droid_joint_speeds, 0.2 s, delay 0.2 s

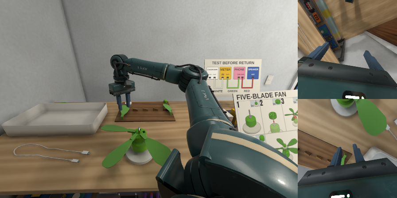R joints 123 63 -113 83 -76 99 -150, 470 -424 160, -1 1 -100, 22 98 1, 34. L joints 138 29 -119 76 -51 98 -141, 485 191 287, 0 0 -100, 0 100 0, 110. Torso joints 266. Base. Head -55 24. Camera 82 -76 428, 52 -75 -41, -82 -57 0

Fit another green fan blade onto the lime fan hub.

[-0.53, -0.58, -0.15, -1.31, 0.20, -0.31, 0.45, 0.69, 0.00, 0.00, 0.00, 0.00, 0.00, 0.00, 0.00, 0.00, -0.001, 0.000, 0.000, 0.00, 0.00, 0.00]
